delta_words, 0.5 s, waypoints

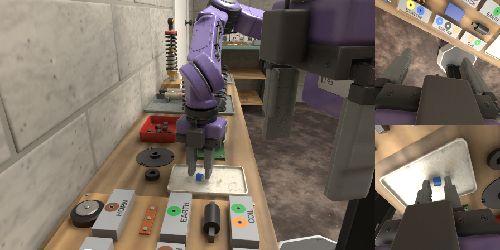R 26 322 510, 0 100 0, -94 0 33, 27. L 104 112 210, 0 100 0, -18 0 98, 94. Base. Camera 352, 0 38 92, 100 1 0

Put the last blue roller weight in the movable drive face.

R down 1 near 1 tipaway 0 close 18 L right 0 tipaway 0 B500500500
